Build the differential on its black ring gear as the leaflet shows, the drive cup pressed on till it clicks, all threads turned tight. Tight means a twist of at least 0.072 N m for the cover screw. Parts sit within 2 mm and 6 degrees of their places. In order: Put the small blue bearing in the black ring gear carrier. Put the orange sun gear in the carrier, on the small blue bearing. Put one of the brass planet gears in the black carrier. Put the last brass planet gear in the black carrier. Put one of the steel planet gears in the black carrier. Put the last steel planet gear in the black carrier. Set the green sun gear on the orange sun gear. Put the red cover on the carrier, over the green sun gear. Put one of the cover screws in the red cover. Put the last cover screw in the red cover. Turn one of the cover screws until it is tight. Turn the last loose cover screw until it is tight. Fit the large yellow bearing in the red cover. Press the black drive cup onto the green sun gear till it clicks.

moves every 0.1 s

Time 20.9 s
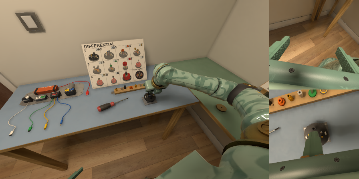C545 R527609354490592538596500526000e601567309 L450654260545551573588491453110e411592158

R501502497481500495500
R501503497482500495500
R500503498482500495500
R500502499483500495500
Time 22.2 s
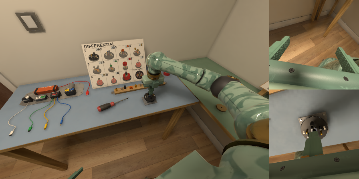C545 R527613353500600500597500526000e589565318 L450654260545551573588491453110e411592158

R500513500
R500510500
R500507500
R501508499
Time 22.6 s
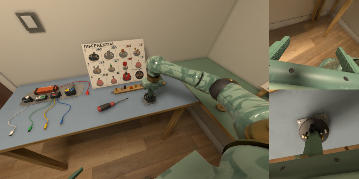C545 R527617353500600500597500526000e589567317 L450654260545551573588491453110e411592157

R500509499
R500508500
R500508500
R500510500
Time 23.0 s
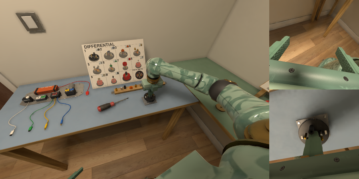C545 R527619354500600501597500526000e589569317 L450655260545551573588492453110e411592158

hold
R500511500
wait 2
R500504500
R500498500
R500490500
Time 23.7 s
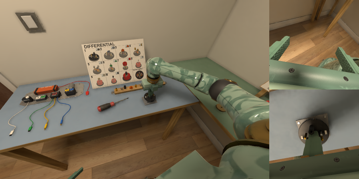C545 R527618353501600500597499526000e589568316 L450654260545551573588491453110e411592157

R500482499
R500480499
R499483500501500501500
R495486503507500502500
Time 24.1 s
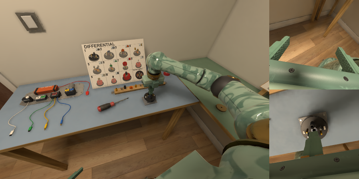C545 R527611353500600501597500526000e590564318 L450654260545551573588491453110e411592157

R490489507513500503500
R483494512516500504500
R477498516516500505522
R474501517517500505500e488518497
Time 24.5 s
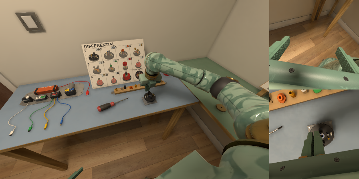C545 R522608357496598519597499526003e588567317 L450654260545551573588491453110e411592158

R474502517518500505500
R474503517519500505500
R474504518519500506500
R474506517519500506500
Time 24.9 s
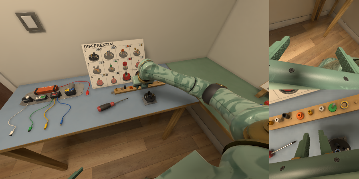C545 R510609364489590543597500526022e583574316 L450655260545551573588491453110e411592158

R476507516519500505500
R480507513519500505500
R484507510518500505500
R489506507517500505500
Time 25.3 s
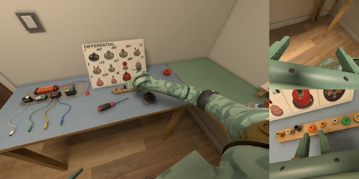C545 R500613371482572567597500526022e579581313 L450655260545551573588491453110e411592158

R493505503516500504500
R497503501510500503500
hold
hold
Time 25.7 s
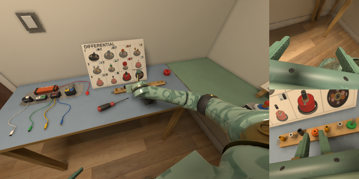C545 R498614372479560577596500526022e580584311 L450655260545551573588491453110e411592158

hold
R499504506
R497509512
R496511514
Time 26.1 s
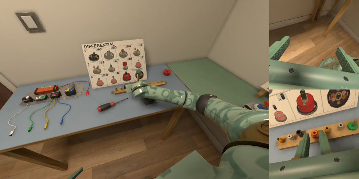C545 R498616375479560577597500526022e578584311 L450655260545551573588491453110e411592158

R496511513
R497509509
R498506507
R499504504
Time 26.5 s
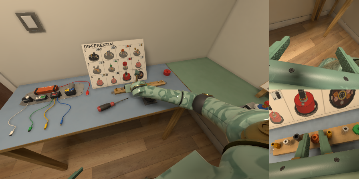C545 R496620379479560577596500526022e576584312 L450655260545551573588491453110e411592158

hold
R500500500
R500499500500500500488
hold
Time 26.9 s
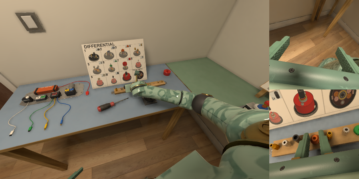C545 R496621380479560577596500526013e575584312 L450655260545551573588491453110e411592158

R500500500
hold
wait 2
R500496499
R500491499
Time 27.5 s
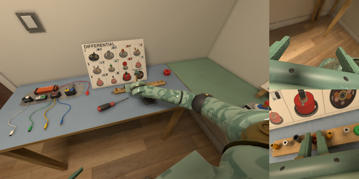C545 R496620380479560577596500526013e575584312 L450655260545551573588491453110e411592158

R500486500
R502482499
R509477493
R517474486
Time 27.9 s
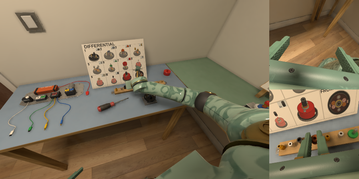C545 R499611378479560577596500526014e578582313 L450655260545551573588491453110e411592157

R527476478
R534481472
R538487468
R538492467
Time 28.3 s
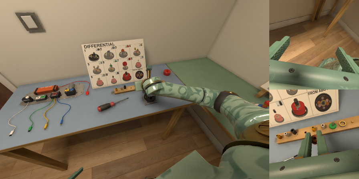C545 R511605367479560577596500527013e593577309 L450655260545551573588491453110e411592158

R537496469501500500500
R534500471
R526503478
R516506486
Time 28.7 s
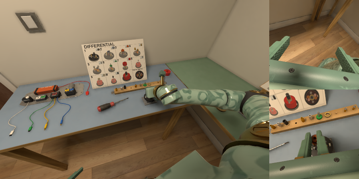C545 R525604355478559577596500527013e607570302 L450655260545551573588491453110e411592158

R508506494 L500500500
hold
hold
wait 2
R500501500
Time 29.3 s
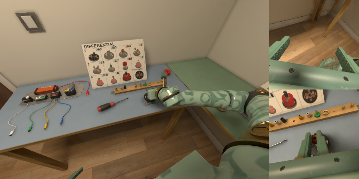C545 R526605354479560577596500526013e609568301 L450655260545551573588491453110e411592158

R500503500
R500504500
R500505500
R500505499
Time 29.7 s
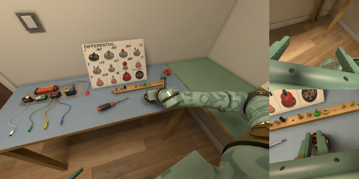C545 R526608354479560577596500526013e609569301 L450655260545551573588491453110e411592158

R500506499
R500506499
R500505500
R500505500
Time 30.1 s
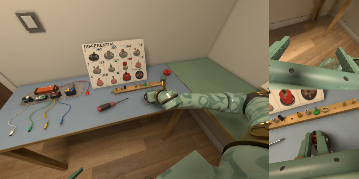C545 R526610354479560577596500526013e609570300 L450655260545551573588491453110e411592158

R501506500
R501506500
R500505500500500500510
R500502499500500500507
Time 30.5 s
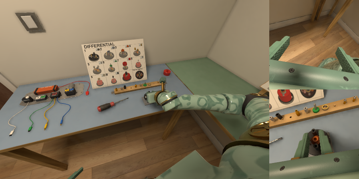C545 R526612354479560577596500527023e609571300 L450655260545551573588491453110e411592158

R500500499
hold
R500500500
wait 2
R500495500
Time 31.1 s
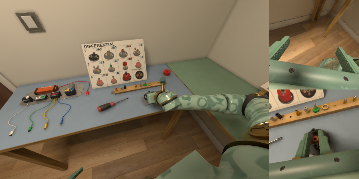C545 R526612354479560577596500526020e609571300 L450655260545551573588491453110e411592158

R498491500
R487489502
R473489505500500500497
R460493508
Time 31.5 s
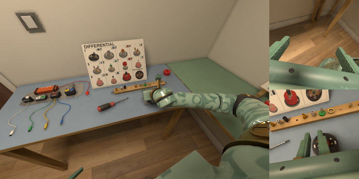C545 R519608356479560577596500526017e604574302 L450655260545551573588491453110e411592158

R453497509501500500500
R450500510502500500500
R449501510
R449503509502500501500
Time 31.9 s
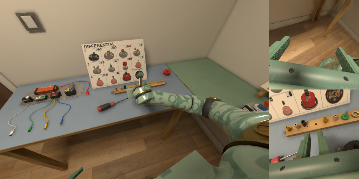C545 R497608360479558578596500526017e583586308 L450655260545551573588491453110e411592158

R449504509
R451506508
R455507508501500501500
R467507506
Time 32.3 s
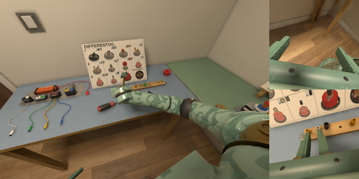C545 R478611364479557580597500526017e562589310 L450655260545551573588491453110e412592158

R479507504
R490504502501499500500
hold
hold
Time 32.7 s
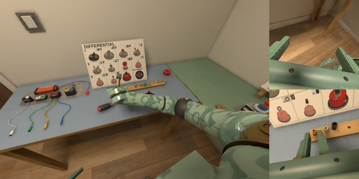C545 R473612365478556580596499527017e557589310 L450655260545551573588491453110e411592158

hold
hold
R497504506
R495508512
R495510515
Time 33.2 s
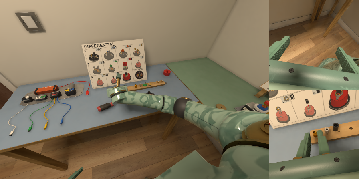C545 R472614367478556580596499527017e555589311 L450655260545551573588491453110e411592158

R496511513500500501500
R497509510
R498506507
R499502504
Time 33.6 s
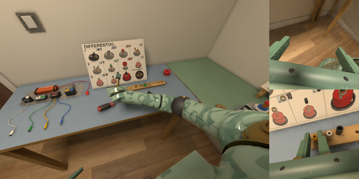C545 R471618372478556580596500527017e554588312 L450655260545551573588491453110e411592158

R500501502
hold
hold
R500499500500500500491
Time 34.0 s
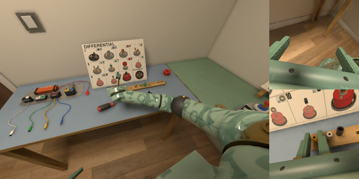C545 R471619373478556580596500527017e553587312 L450655260545551573588491453110e411592158

hold
hold
hold
R500500499
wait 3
R500496500
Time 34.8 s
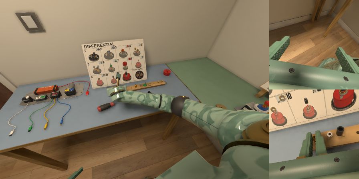C545 R471619373478556580596500527008e553587312 L450655260545551573588491453110e411592158

R500491500
R501485500
R503482499
R514481495
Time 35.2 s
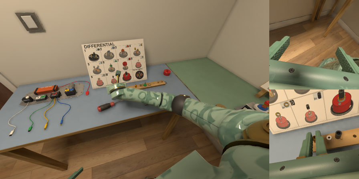C545 R471613372478556580596500527008e554586313 L450655260545551573588491453110e411592158

R527481491
R539484487
R546488484
R549493483
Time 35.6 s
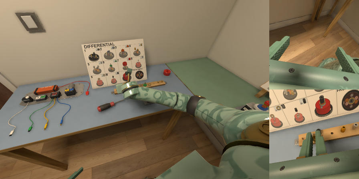C545 R488606366477556580596500527008e569586311 L450655260545551573588491453110e411592158

R549495483
R549496483
R549497482
R548499483
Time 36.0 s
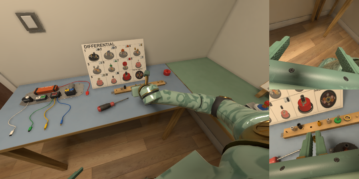C545 R509605359477556580596501527008e590582307 L450655260545551573588491453110e411592158

R544501485
R534502488
R522503492
R511503496
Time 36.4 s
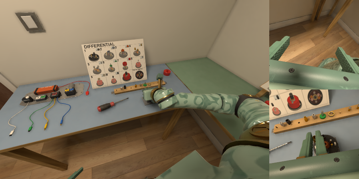C545 R521605355477556580596501527008e605574302 L450655260545551573588491453110e411592158

hold
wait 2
R500500500
R500502500
R500504500
